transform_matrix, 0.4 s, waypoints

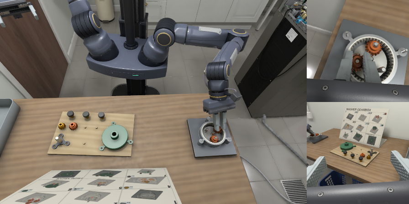R 229 -391 1132, 74 66 -12, 67 -75 4, 110. L 503 457 930, 60 25 -76, 39 -92 1, 17. Base. Camera 842 196 1543, -57 -2 -82, -10 99 5
right matrix: 0.059 0.666 0.744 0.229 0.113 -0.745 0.657 -0.391 0.992 0.045 -0.119 1.132; gripper: 0.110
left matrix: 0.701 0.387 0.599 0.503 0.300 -0.922 0.246 0.457 0.647 0.007 -0.763 0.930; gripper: 0.017
base: 0.000 0.000 0.000

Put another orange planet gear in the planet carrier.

right matrix: 0.059 0.666 0.744 0.229 0.112 -0.745 0.658 -0.391 0.992 0.045 -0.119 1.132
left matrix: 0.701 0.387 0.598 0.502 0.300 -0.922 0.245 0.456 0.647 0.008 -0.763 0.923; gripper: 0.000
